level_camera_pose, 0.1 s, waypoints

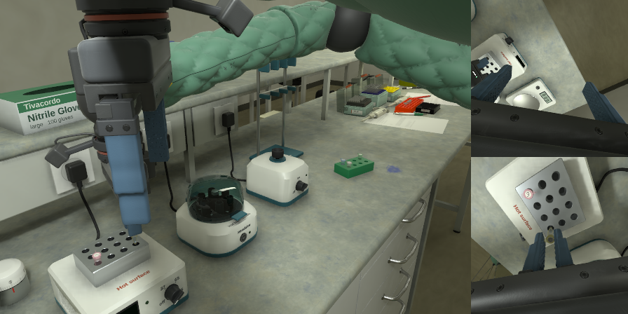R -175 317 488, 1 100 0, -50 1 87, 15. L -83 138 293, 0 100 0, 6 0 -100, 110. Camera 465, -1 39 92, 100 3 0
R456579372501600500450501587015 L479534323500600500506500400110

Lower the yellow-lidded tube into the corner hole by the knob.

R456586372500600500450501586012
